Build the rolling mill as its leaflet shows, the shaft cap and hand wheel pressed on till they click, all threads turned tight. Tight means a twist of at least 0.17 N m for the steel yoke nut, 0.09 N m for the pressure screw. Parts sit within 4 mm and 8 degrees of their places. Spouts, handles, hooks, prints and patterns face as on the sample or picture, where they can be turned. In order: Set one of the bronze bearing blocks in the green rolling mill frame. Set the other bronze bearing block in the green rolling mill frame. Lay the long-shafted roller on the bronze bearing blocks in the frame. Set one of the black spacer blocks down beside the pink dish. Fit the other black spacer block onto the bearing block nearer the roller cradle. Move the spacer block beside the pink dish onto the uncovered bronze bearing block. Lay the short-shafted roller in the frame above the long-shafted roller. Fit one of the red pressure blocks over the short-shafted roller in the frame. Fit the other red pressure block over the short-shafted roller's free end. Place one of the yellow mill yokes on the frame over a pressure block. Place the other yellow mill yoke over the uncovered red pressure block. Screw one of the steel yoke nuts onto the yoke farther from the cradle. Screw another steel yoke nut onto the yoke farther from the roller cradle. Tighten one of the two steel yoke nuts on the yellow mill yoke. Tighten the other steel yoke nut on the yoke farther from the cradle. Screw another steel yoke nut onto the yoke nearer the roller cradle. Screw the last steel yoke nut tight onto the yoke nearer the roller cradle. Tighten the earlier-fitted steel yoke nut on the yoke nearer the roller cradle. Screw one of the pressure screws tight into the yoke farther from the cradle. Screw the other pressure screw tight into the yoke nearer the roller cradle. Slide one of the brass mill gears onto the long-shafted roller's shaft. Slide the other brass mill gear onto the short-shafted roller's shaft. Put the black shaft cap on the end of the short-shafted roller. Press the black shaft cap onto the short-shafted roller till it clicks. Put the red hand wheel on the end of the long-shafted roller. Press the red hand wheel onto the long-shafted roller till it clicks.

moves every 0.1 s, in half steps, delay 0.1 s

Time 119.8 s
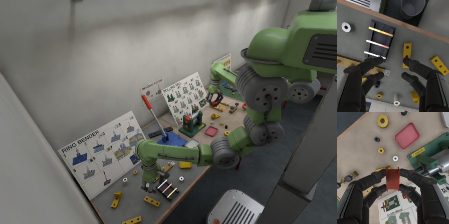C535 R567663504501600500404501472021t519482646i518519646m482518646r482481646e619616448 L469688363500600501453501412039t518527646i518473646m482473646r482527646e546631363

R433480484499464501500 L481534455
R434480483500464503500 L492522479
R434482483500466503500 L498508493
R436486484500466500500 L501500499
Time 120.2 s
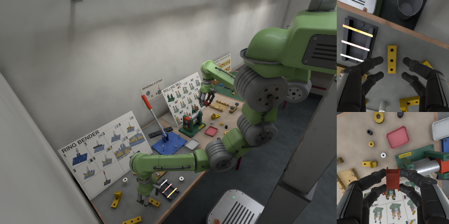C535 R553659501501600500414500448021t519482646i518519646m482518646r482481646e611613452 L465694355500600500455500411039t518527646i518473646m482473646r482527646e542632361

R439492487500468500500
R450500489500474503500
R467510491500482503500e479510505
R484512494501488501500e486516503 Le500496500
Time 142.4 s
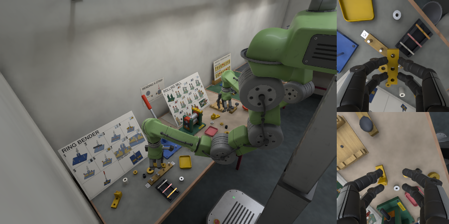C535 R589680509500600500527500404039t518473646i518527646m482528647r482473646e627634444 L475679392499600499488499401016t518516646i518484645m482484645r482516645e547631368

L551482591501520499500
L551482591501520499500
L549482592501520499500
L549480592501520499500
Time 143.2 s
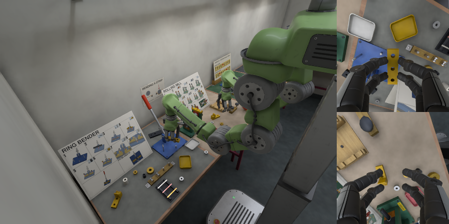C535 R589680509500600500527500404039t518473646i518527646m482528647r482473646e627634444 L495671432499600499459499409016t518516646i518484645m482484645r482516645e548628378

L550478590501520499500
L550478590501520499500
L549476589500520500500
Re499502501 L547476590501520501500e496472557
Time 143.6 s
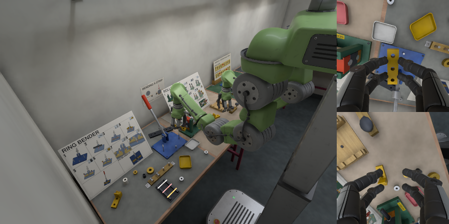C535 R589680509500600500527500404039t518473646i518527646m482528647r482473646e627634444 L506667451500600499446499416016t518516646i518483645m482484645r482516645e547625388

L549476592503520500500
L547478587503518500500
L546480583501518499500
L538488568501516499500
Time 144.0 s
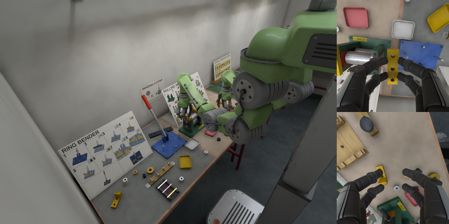C535 R589680509500600500527500404039t518473646i518527646m482528647r482473646e627634444 L516663471499600499435499424016t518516646i518483645m482484645r482516645e546619401

L526500549503512500500
L515506525
L506502508
hold
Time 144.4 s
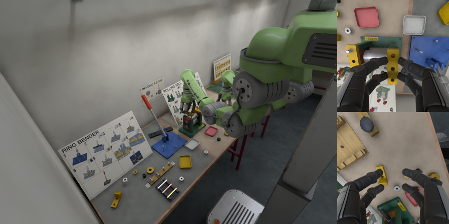C535 R589680509500600500527500404039t518473646i518527646m482528647r482473646e627634444 L521663481499600499430499429016t518516646i518483645m482484645r482516645e547616409

hold
hold
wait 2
L500498494
L498498493
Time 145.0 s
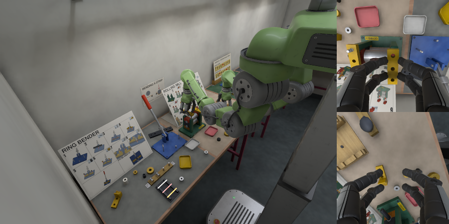C535 R589680509500600500527500404039t518473646i518527646m482528647r482473646e627634444 L521663481499600500430500429016t518516646i518483645m482484645r482516645e547617409

hold
hold
hold
L501504496500502500500
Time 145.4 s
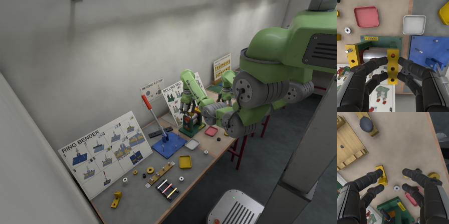C535 R589680509500600500527500404039t518473646i518527646m482528647r482473646e627634444 L521663480499600500430500429016t518516646i518483645m482484645r482516645e547617409

L501510496
L501520496501502499500
L500526497
L500526497
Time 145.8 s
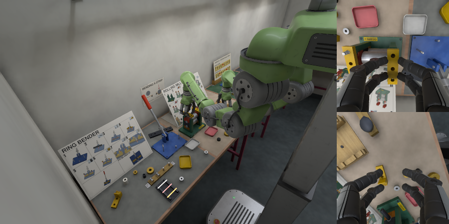C535 R589680509500600500527500404039t518473646i518527646m482528647r482473646e627634444 L521667480500600500429500430016t518516646i518483645m482484645r482516645e547618408

L501520499
L501512499
hold
hold
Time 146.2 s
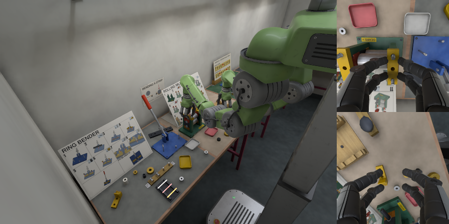C535 R589680509500600500527500404039t518473646i518527646m482528647r482473646e627634444 L521671480500600500429500430016t518516646i518484645m482484645r482516645e547620408

hold
Lt500489496i500516494m500515494r500485494
Lt500501500i500501500m500501500r500499500
Li500499500m500499500r500501500
Lt500501500i500499500m500499500r500501500
Lt500501500i500498500m500499500r500501500
Lt500502500i500498500m500498500r500502500
Lt500507500i500494500m500493500r500507500
Li500494500
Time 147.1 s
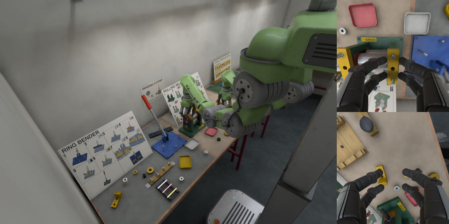C535 R589680509500600500527500404039t518473646i518527646m482528647r482473646e627634444 L521671480500600500429500430024t518520646i518480646m482480646r482520646e547620408

hold
hold
L500488497t500501500
L501470496
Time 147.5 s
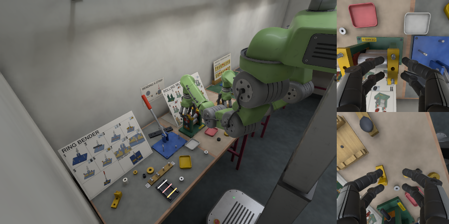C535 R589680509500600500527500404039t518473646i518527646m482528647r482473646e627634444 L521670480500600500429500430035t518525646i518475646m482475646r482525646e547620408

L506460481501498501500
L517460456502494504500
L527472430502490504500
L536488408503486506500
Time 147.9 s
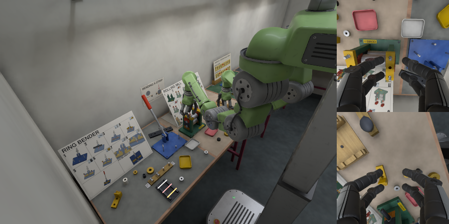C535 R589680509500600500527500404039t518473646i518527646m482528647r482473646e627634444 L523663474498600502431500428036t518526646i518475646m482474646r482526646e549620404

L539504397505484507500
L540516395503484508500
L540528398502484507500
L540538401503486506500
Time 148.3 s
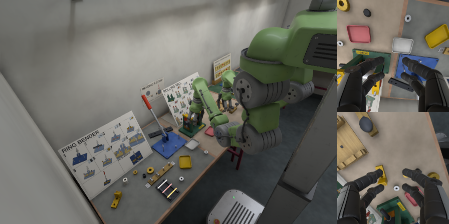C535 R589680509500600500527500404039t518473646i518527646m482528647r482473646e627634444 L531664454492600505439499421036t518526646i518475646m482474646r482526646e557627384

L536552408503486506500
L534568417503486506500
L526580431504490504500
L519586450503494503500
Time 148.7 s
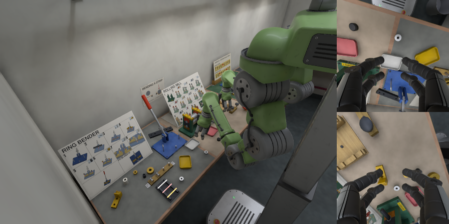C535 R589680509500600500527500404039t518473646i518527646m482528647r482473646e627634444 L538676435487599507448499415036t518526646i518475646m482474646r482526646e564634362

L513580468501496501500
L508562486
L503538494
hold
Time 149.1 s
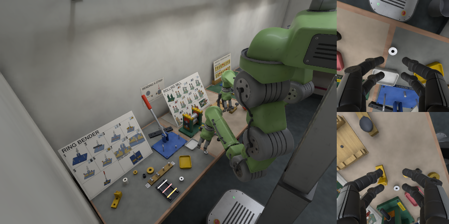C535 R589680509500600500527500404039t518473646i518527646m482528647r482473646e627634444 L540691430486599508450500414036t518526646i518475646m482474646r482526646e566638351

L501502499
hold
hold
hold
L500510500500498500500
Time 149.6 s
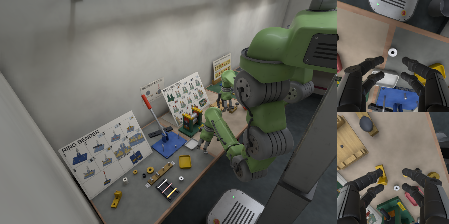C535 R589680509500600500527500404039t518473646i518527646m482528647r482473646e627634444 L540693430486599508450500414036t518526646i518475646m482474646r482526646e567638350

L500524500
L500534500
L500538500
L501534499
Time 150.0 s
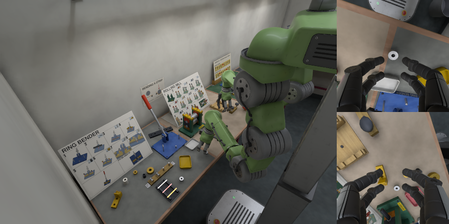C535 R589680509500600500527500404039t518473646i518527646m482528647r482473646e627634444 L540698430486599508450500413036t518526646i518475646m482474646r482526646e566639351

L501526499
L501514499
hold
hold
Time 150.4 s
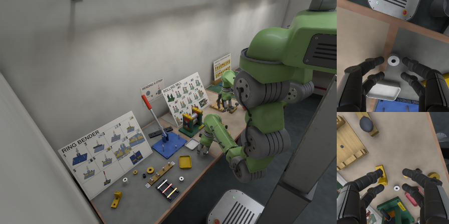C535 R589680509500600500527500404039t518473646i518527646m482528647r482473646e627634444 L540703430486599508450500413036t518526646i518475646m482474646r482526646e566639351

hold
Lt500495500i500505500m500504500r500496500
Lt500490500i500510500m500510500r500490500
Lt500489500i500511500m500511500r500489500
Lt500498499i500504499m500503499r500497499
Lt500496498i500508497m500506498r500494498
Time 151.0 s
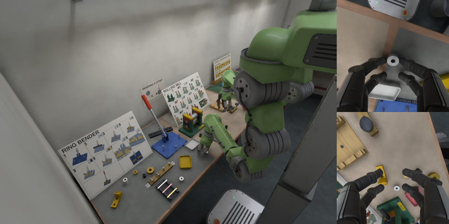C535 R589680509500600500527500404039t518473646i518527646m482528647r482473646e627634444 L540703430486599508450500413021t518518647i518481647m482482646r482518646e566639351

Lt500492496i500513495m500509496r500490496
L501490499i500511496r500491497
L499474501500496500500t500491497i500512496m500507498r500493498
L493456510500490500500
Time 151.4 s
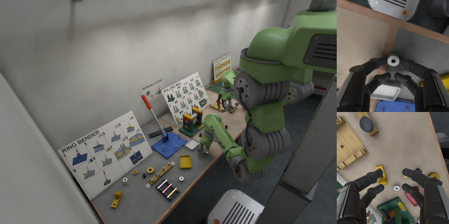C535 R589680509500600500527500404039t518473646i518527646m482528647r482473646e627634444 L540702430486599508450500413019t518518646i518483646m482490643r482509643e566639350

L490446523501478499500
L484444532500470497500
L480448536500466497500
L480450539500464497500
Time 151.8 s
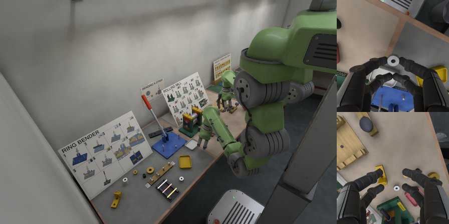C535 R589680509500600500527500404039t518473646i518527646m482528647r482473646e627634444 L538692435486599506463501407019t518518646i518483646m482493643r482507643e565639357

L480452539500464497500
L482454537500464497500
L480458536500464497500
L480460536499464499500
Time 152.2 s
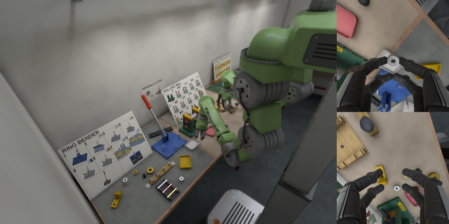C535 R589680509500600500527500404039t518473646i518527646m482528647r482473646e627634444 L534682443487599503489501401019t518518646i518483646m482493643r482507643e562637369

L480460539499464499500
L482460537499464499500
L479460538499464499500
L479462538500464500500
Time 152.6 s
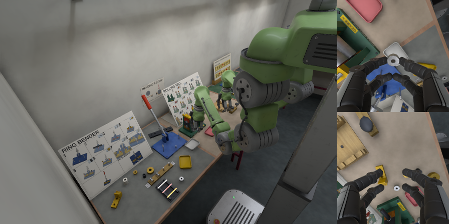C535 R589680509500600500527500404039t518473646i518527646m482528647r482473646e627634444 L529674451489599498516500401019t518518646i518483646m482493643r482507643e558634382

L482464537500464500500
L482466537500464500500
L480466536500464500500
L479468538499464501500
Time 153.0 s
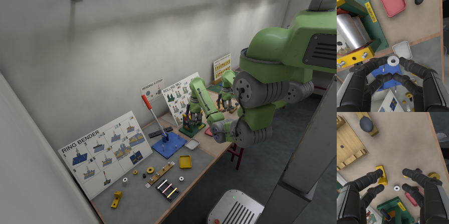C535 R589680509500600500527500404039t518473646i518527646m482528647r482473646e627634444 L525666460490599495542499409019t518518646i518483646m482493643r482507643e554628393

L479468538499464501500
L480470536500464503500
L480474536500464503500
L480478536499464501500
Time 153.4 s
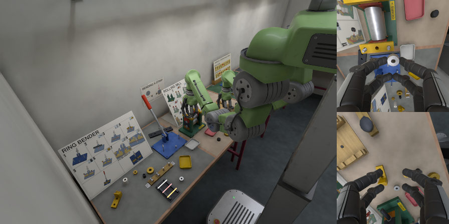C535 R589680509500600500527500404039t518473646i518527646m482528647r482473646e627634444 L520660468491599491565499424019t518518646i518483646m482493643r482507643e550621404

L480480536500464503500
L480488536500466503500
L481502535500466503500
L485514527500472503500
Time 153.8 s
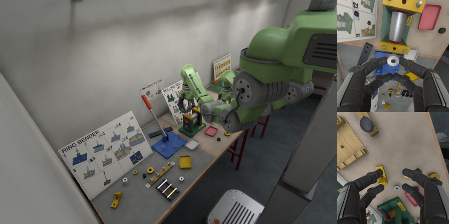C535 R589680509500600500527500404039t518473646i518527646m482528647r482473646e627634444 L516657477492599487582499443019t518518646i518483646m482493643r482507643e546616415

L492526514500484503500
L496524504501494501500
hold
L500500494
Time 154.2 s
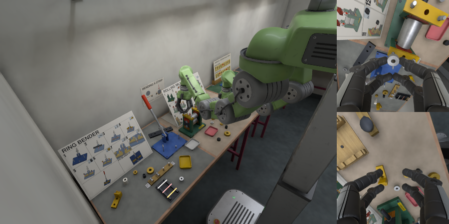C535 R589680509500600500527500404039t518473646i518527646m482528647r482473646e627634444 L514661481493599485590500455019t518518646i518483646m482493643r482507643e544617419

hold
hold
hold
L500500497500492500500t500489497i500515495m500504499r500496499
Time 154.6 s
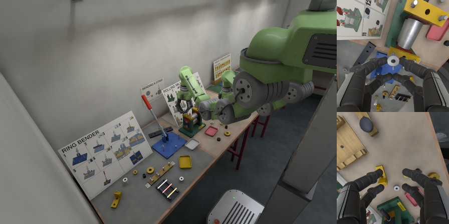C535 R589680509500600500527500404039t518473646i518527646m482528647r482473646e627634444 L514662481493599486589500455019t518518646i518483646m482493643r482507643e544617419

L501500496500484500500t500485495i500521492m500509496r500491496
L503502494500476500500t500485494i500522491m500510495r500490495
L505506494500470500500t500483494i500524490m500511495r500489495
L505512494500470500500t500483493r500489495
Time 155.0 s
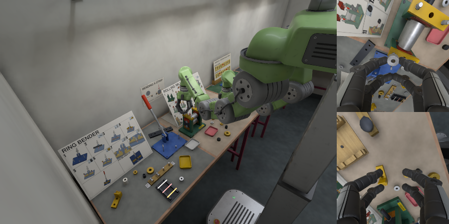C535 R589680509500600500527500404039t518473646i518527646m482528647r482473646e627634444 L514662481494599485594500465018t518517646i518483646m482494642r482506642e543617419

L504516496500472500500
L504514496500476500500
L501508496
L497504497500526500500
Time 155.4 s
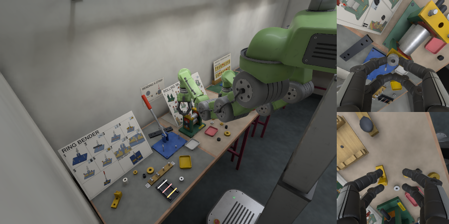C535 R589680509500600500527500404039t518473646i518527646m482528647r482473646e627634444 L515665481497599484599500485018t518517646i518483646m482494642r482506642e543618419

L490502499501568499500e504512498
L487502502501596499500e507514493
L486500506500608500500
L488500508499612501500
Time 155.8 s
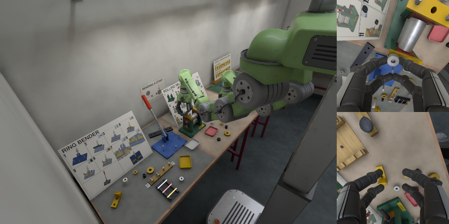C535 R589680509500600500527500404039t518473646i518527646m482528647r482473646e627635444 L513666481492599487585500448018t518517646i518483646m482494642r482506642e544620418

L490500510500612500500
L493500513500610500500
L496500513500610500500
L499500513501610501500
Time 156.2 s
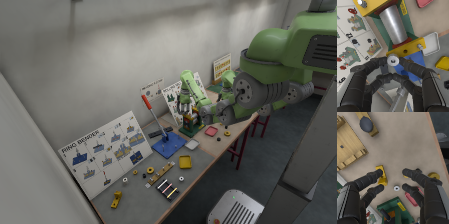C535 R589680509500600500527500404039t518473646i518527646m482528647r482473646e627635444 L511666484485599496521499402018t519517646i518483646m482494642r482506642e545622415

L502500513501612501500
L505500513500612500500
L507500510500610500500
L510500510500610500500
